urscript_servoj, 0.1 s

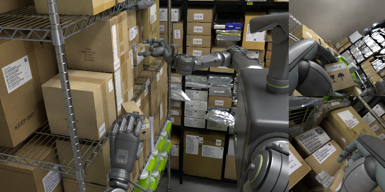R joints 1 83 138 -11 -87 159, 562 -586 1366, 100 -6 -5, -4 -95 30, 53, tips 18 7 148, 18 105 149, 7 52 89, -12 48 79, -25 46 71. L joints 20 0 120 117 -62 -51, 452 12 1285, -7 -100 -1, 3 1 -100, 62, tips 18 -14 148, 25 -94 149, 5 -95 149, -14 -94 144, -33 -91 130. Torso joints 827. Camera 253 832 1821, 19 -87 -44, -98 -20 -3
servoj([0.0254, 1.4553, 2.4172, -0.1959, -1.5141, 2.7704]) # right
rq_move(136) # right
set_thumb([0.018, 0.007, 0.148]) # right
set_index([0.018, 0.105, 0.149]) # right
set_middle([0.007, 0.052, 0.089]) # right
set_ring([-0.012, 0.048, 0.079]) # right
set_little([-0.025, 0.046, 0.071]) # right
servoj([0.3432, 0.0056, 2.0891, 2.0439, -1.0895, -0.8823]) # left
rq_move(116) # left
set_thumb([0.018, -0.014, 0.148]) # left
set_index([0.025, -0.094, 0.149]) # left
set_middle([0.005, -0.095, 0.149]) # left
set_ring([-0.014, -0.094, 0.144]) # left
set_little([-0.033, -0.091, 0.130]) # left
set_torso([0.827])

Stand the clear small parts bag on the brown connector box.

servoj([0.2015, 1.5194, 2.4203, 0.1694, -1.6799, 2.7415]) # right
set_ring([-0.012, 0.047, 0.079]) # right
set_little([-0.025, 0.047, 0.071]) # right
servoj([0.3433, 0.0051, 2.0889, 2.0463, -1.0897, -0.8849]) # left
rq_move(149) # left
set_thumb([0.017, -0.033, 0.146]) # left
set_index([0.025, -0.085, 0.148]) # left
set_middle([0.005, -0.089, 0.148]) # left
set_ring([-0.015, -0.091, 0.145]) # left
